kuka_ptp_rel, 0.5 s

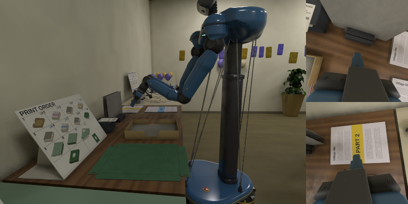R joints 22 19 100 13 -86 -20, 621 -386 121, 56 0 -83, 0 -100 0, 0. L joints -32 25 91 -18 -86 29, 619 -44 122, 57 0 -82, 0 -100 0, 0. Torso joints 604. Base. Camera 386 1248 395, 5 -98 -19, -100 -5 -4

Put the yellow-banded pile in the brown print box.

R: PTP_REL {A1 -0.42, A2 -0.21, A3 0.70, A4 -0.39, A5 -0.29, A6 0.34}
R: GRIP(0.1)
L: PTP_REL {A1 0.34, A2 -0.39, A3 0.73, A4 0.32, A5 -0.10, A6 -0.27}
SET_base({forward 32.5, left -98.8, turn_left -5.56})
